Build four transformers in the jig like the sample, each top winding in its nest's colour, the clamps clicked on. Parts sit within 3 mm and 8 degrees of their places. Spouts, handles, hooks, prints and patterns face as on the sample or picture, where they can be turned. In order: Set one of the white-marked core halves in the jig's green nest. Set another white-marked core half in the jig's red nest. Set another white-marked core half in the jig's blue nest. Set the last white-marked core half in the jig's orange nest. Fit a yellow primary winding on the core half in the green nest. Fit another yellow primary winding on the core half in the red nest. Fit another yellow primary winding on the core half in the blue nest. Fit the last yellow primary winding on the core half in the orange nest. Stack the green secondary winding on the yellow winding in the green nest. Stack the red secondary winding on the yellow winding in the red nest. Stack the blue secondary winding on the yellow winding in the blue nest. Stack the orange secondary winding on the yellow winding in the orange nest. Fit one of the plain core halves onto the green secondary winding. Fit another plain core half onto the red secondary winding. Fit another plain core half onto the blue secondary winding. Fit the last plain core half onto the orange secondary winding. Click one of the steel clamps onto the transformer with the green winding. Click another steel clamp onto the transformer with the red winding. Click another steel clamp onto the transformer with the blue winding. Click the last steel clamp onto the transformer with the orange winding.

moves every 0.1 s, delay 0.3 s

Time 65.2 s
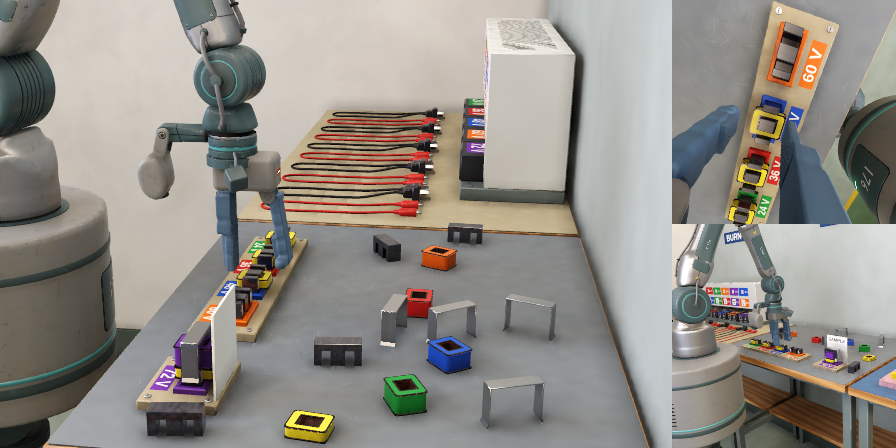C517 R468607549500600500401500514056e422461563

R512496443499503500500
R511499442499502500500
R511499442499502500500
R511499443499502500500
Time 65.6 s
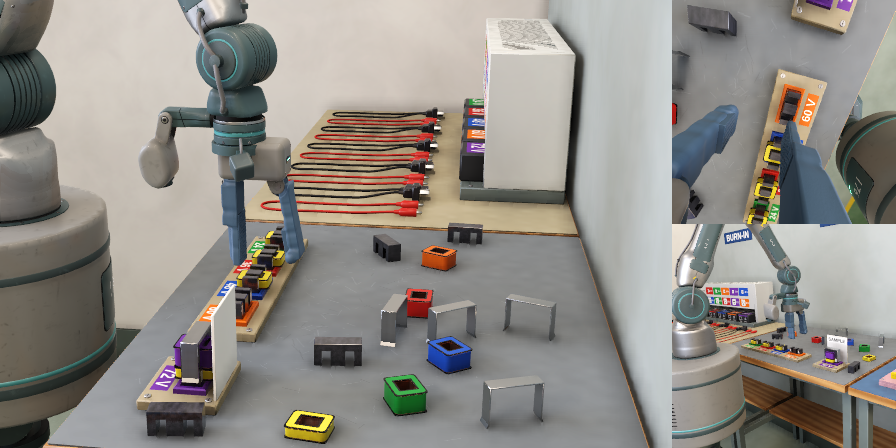C517 R473602528500600501402500518056e422462555

R512499443498503500500
R512500443498503500500
R512500443499503500500
R512500443
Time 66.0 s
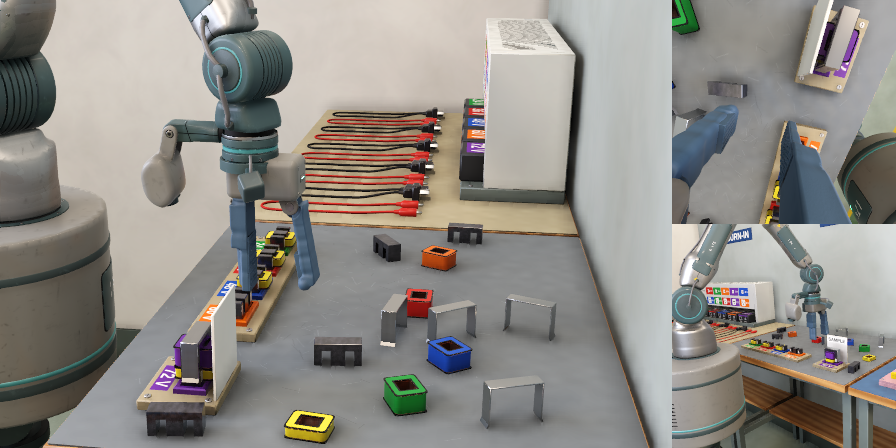C517 R478602508500600501402500520056e425466546

R512499443499502500500
R512503445499503500500
R511510447
R509518455499502499500
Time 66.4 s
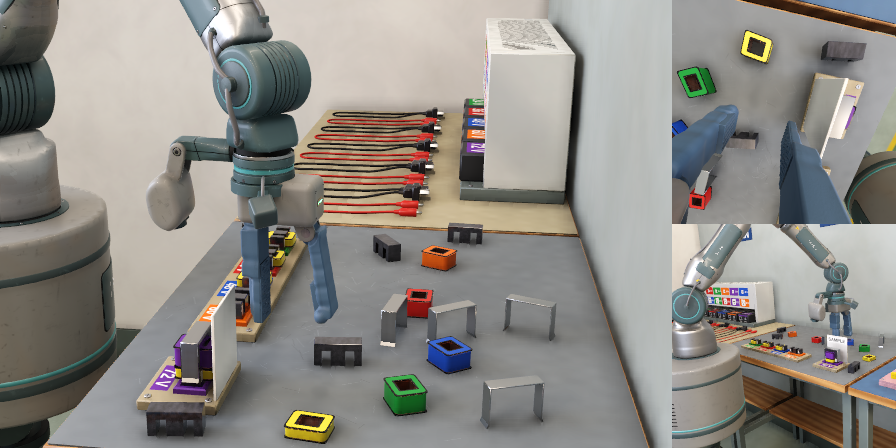C517 R484602482500600501403499524056e431476531

R506525468499502499500
R503524483
R501519494
R500510498
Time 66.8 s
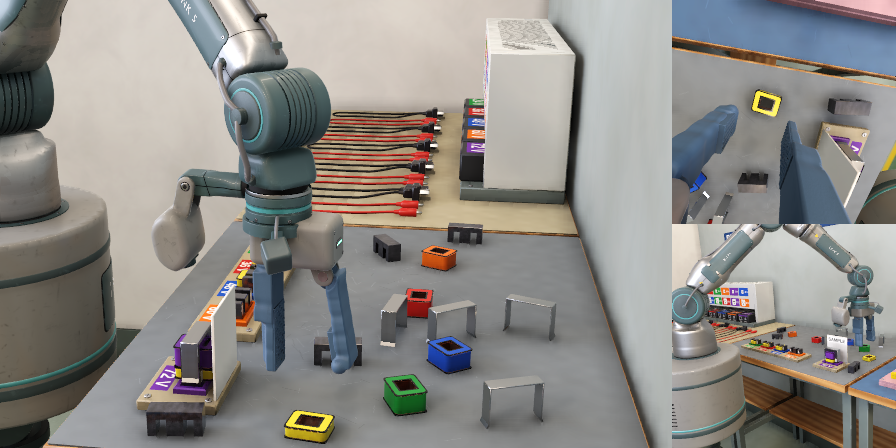C517 R488607465500600501404499527056e434485522

hold
hold
hold
hold
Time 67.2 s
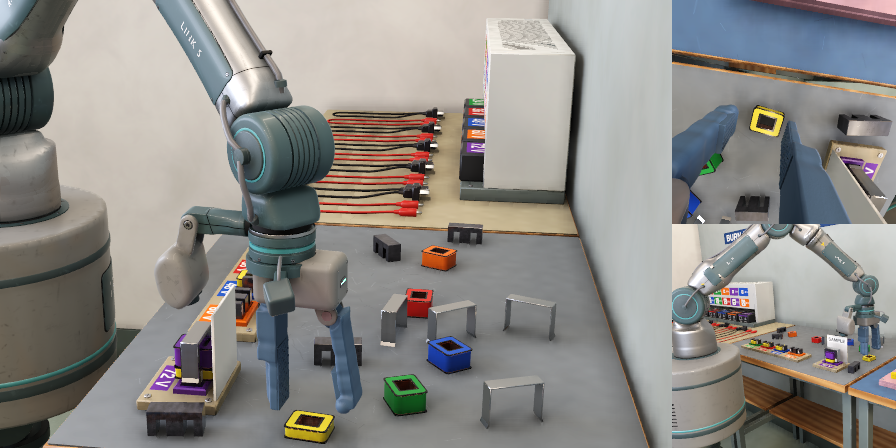C517 R489615462500600501404500528056e437491517

hold
R500506502
R500514502
R500517502
R499513501499500500491
R500506501
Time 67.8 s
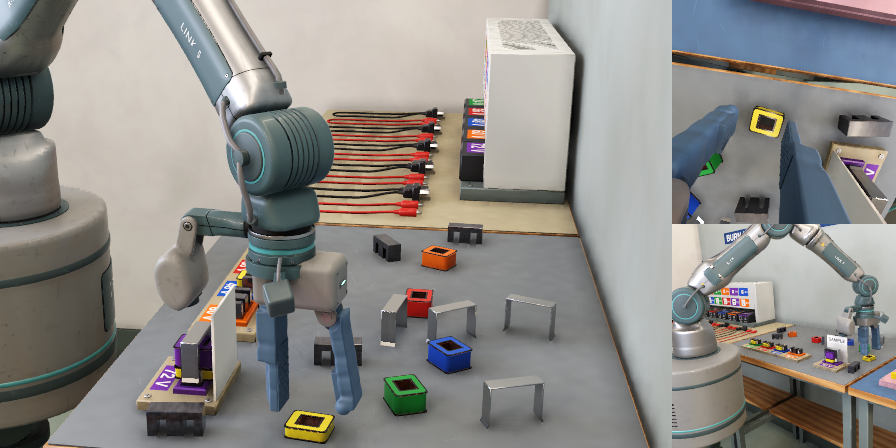C517 R489616462500600500404500528056e438492516

R501501501
R501498500
hold
hold
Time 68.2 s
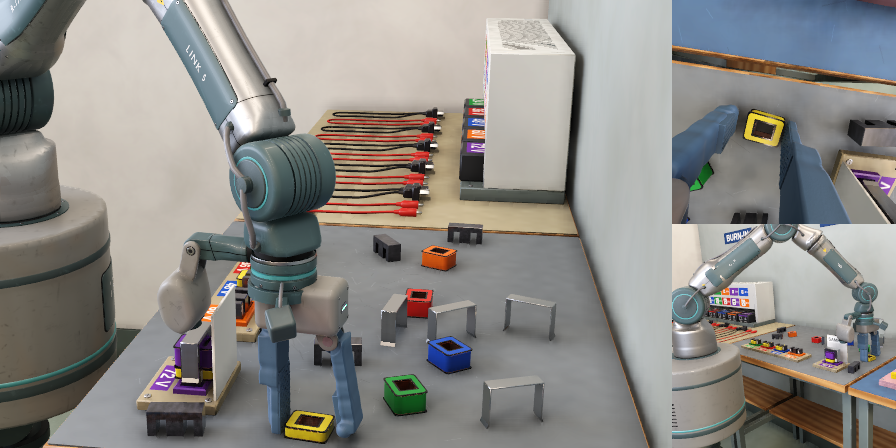C517 R490621462500600500404500528049e439494516

R499499501500500500490
hold
hold
hold
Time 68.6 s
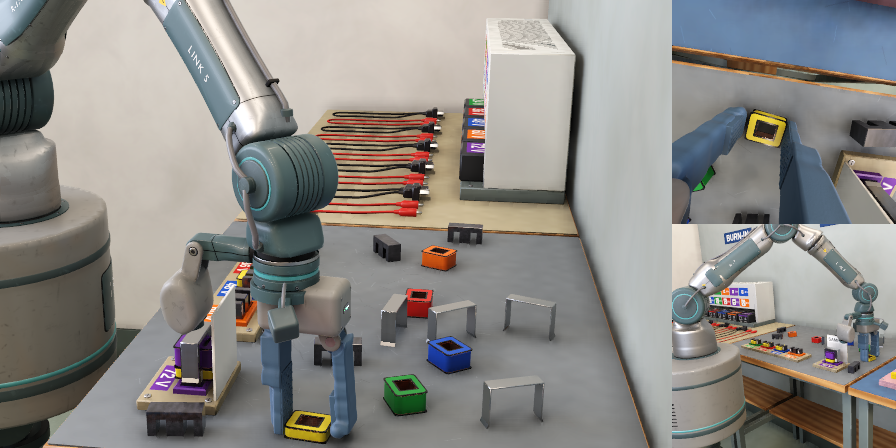C517 R490621462500600500404500528043e440494516

R499498501500500500494
R499490501
R498479501
R498462503500499500500
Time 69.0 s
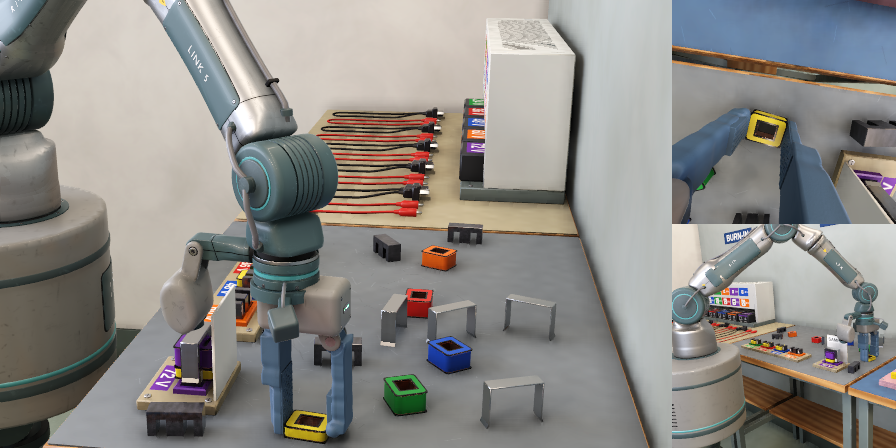C517 R490621462500600500404500528042e440495516

R496450507
R495444514500498500500
R491447523500498500500
R487457535501497500500
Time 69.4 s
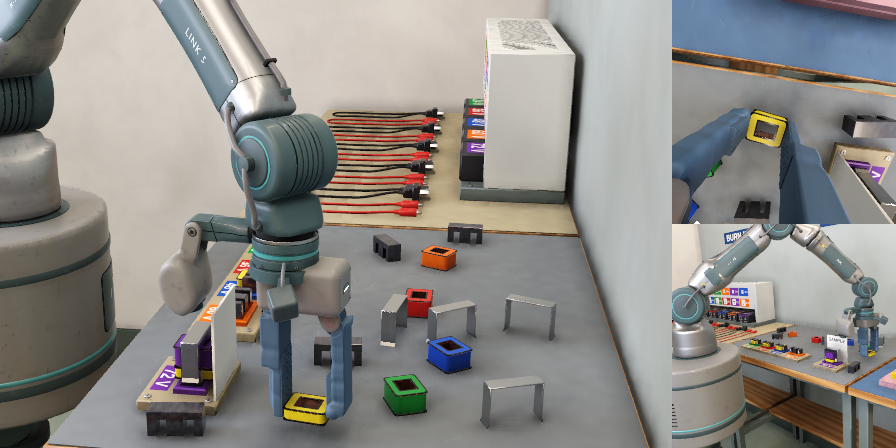C517 R490611463500600500404500527042e436487520

R483467544501497500500
R481480551
R480490554501498500500
R480497555501497500500
